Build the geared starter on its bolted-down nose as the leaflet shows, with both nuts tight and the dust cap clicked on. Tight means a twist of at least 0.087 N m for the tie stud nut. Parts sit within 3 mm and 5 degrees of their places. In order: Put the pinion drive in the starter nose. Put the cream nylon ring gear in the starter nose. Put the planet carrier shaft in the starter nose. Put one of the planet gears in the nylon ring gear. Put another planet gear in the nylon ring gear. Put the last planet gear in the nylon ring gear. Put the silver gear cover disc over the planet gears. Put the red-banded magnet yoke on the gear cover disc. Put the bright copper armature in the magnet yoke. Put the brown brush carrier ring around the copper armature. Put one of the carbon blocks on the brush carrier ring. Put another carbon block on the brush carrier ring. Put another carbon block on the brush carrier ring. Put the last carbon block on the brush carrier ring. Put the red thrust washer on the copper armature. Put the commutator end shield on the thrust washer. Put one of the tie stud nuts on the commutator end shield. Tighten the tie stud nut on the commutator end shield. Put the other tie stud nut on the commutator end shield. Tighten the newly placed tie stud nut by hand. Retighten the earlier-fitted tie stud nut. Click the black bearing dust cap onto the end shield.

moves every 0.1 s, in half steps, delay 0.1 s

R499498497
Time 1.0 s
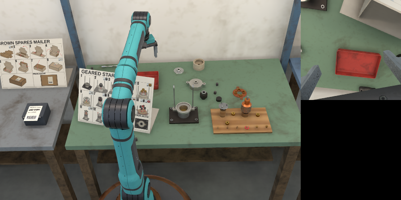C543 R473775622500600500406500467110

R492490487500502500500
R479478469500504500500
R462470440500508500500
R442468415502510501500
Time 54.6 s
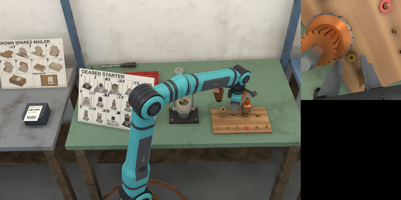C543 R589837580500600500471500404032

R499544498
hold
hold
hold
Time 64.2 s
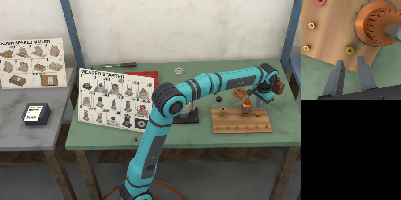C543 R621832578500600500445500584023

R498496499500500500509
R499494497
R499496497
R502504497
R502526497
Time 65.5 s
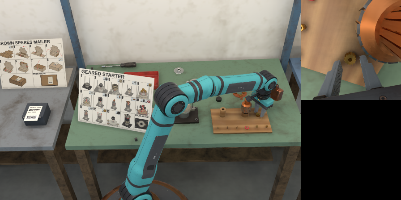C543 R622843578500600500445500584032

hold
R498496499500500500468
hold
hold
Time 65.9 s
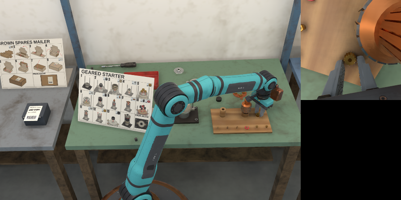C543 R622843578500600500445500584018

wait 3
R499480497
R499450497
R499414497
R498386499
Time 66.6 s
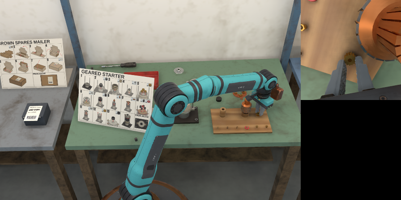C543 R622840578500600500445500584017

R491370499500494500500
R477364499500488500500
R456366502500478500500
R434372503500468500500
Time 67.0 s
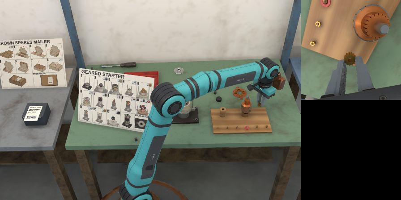C543 R620818578500600500442500581017

R416384505500458500500
R405394505500450500500
R397406505500446500500
R394416506500444503500
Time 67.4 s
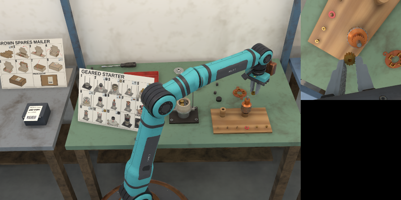C543 R608801579501600500427501568017

R391424507500444503500
R392432507501444502500
R390440508501444502500
R391446507501444502500
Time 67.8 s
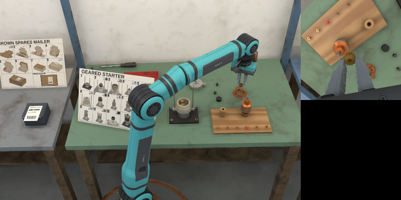C543 R591788580501600500409501541017

R390450507500444500500
R390456507500444500500
R392462507500444500500
R392466506500444502500
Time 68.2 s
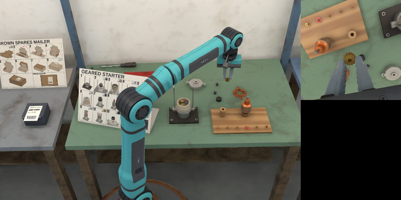C543 R573780582501600500400501510017

R392472508500442502500
R391478507500442502500
R390484507502444502500
R389492506501444502500
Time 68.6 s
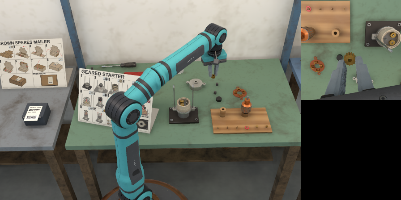C543 R555775584501600500403501476017

R390504508502444501500
R391518506500444500500
R397542507500448500500
R411570505499454502500
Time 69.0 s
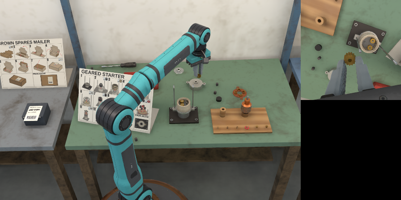C543 R537776585501600500415501447017

R432600504500464503500
R460620500
R482632499
R493634499
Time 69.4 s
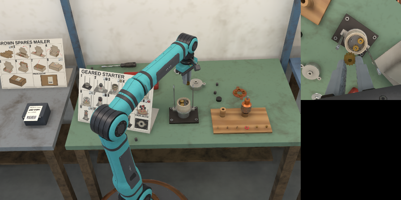C543 R525793587500600500430500429017

R499624499
R497602497
R499572496
hold
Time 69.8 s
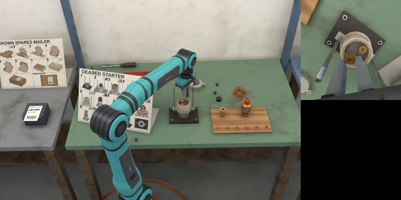C543 R524812587500600500430500428017

hold
hold
R499498499
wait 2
R499502499
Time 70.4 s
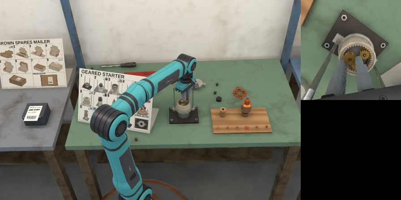C543 R524817587500600500430500428017

R499504499
R499508499
R499510499
R499512499
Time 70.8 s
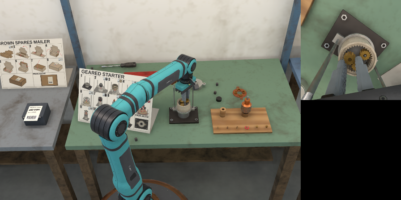C543 R524818587500600500430500428017

R499514499
R497512497
hold
hold
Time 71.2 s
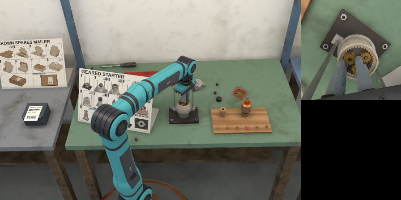C543 R524821587500600500430500428017

R500498497
hold
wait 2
R499498499500500500510
R499498499500500500506
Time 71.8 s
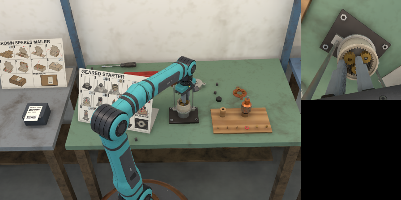C543 R524821587500600500430500428021

hold
hold
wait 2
R500486497
R500456497
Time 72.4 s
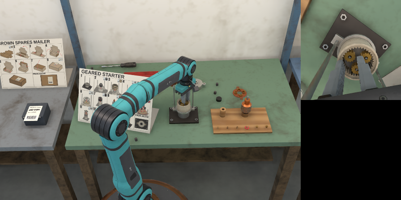C543 R524821587500600500430500428023

R499428499
R499410499
R498412510501498499500
R498430535500496500500
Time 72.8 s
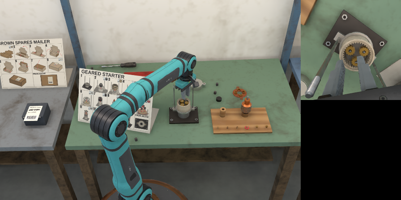C543 R524810587500600500430500428023

R496456568500492500500
R495484602500488500500
R493502624500486500500
R493514636500484500500
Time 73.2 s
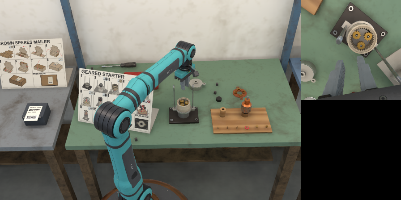C543 R524803596500600500433500426023

R493522638500484500500
R493526639500484500500
R491530637502484499500
R492532636503484500500
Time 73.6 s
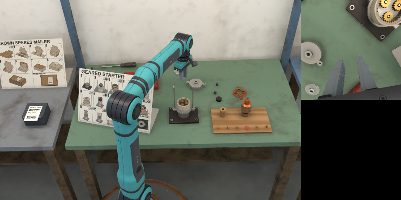C543 R523806619500600499440500420023

R492536636503484500500
R493538635503484501500
R493540636500484500500
R493542634500484500500
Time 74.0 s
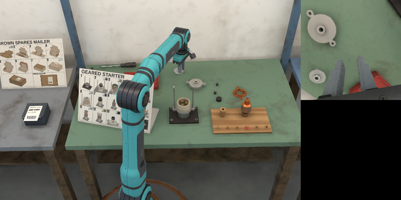C543 R522812642500600500447500415023

R493546634500484500500
R493550632503484501500
R493554628503486501500
R494558622503486501500
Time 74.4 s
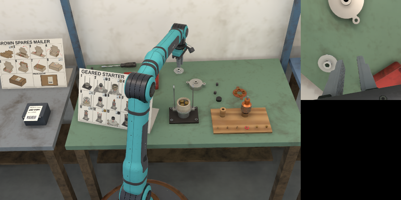C543 R521820665500600499455499410023

R493562607502488499500
R496562579502490499500
R498552546
R498530520
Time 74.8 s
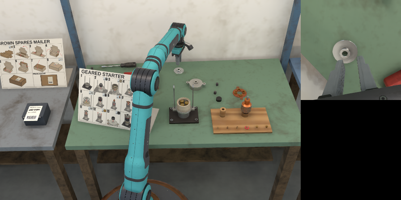C543 R520830683500600500462500408023

hold
hold
R499498498
hold
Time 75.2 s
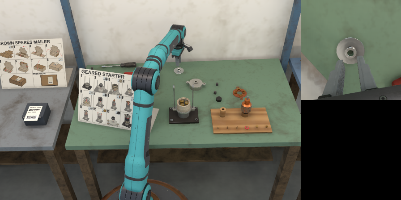C543 R520835686500600500463500407023

R499498498500500500519
R499506498
R499516498
R499524498
R499528498
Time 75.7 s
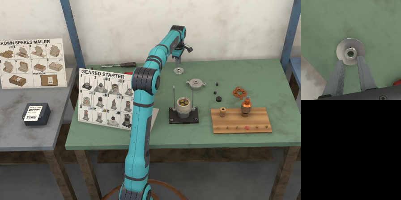C543 R520836686500600500463500407023

R499530498
R499532498
R499534498
R499536498
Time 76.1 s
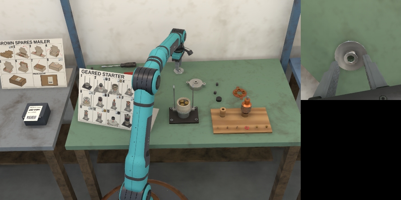C543 R520842686500600500463500407042

R499528498
hold
hold
hold
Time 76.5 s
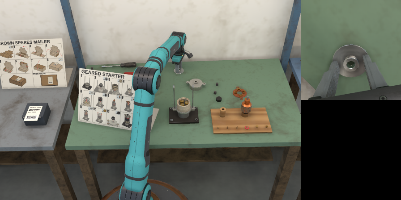C543 R520847686500600500463500407042

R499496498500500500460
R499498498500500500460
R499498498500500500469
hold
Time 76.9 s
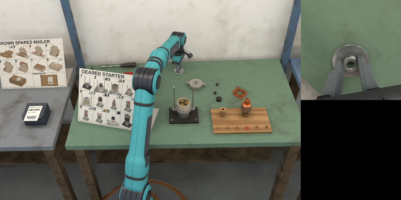C543 R520847686500600500463500407025

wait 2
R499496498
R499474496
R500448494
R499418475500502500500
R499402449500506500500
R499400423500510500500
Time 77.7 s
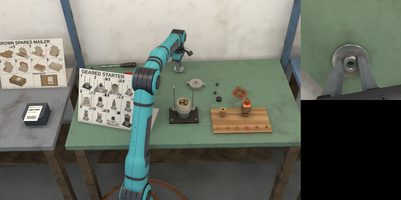C543 R520841686500600500463500407025

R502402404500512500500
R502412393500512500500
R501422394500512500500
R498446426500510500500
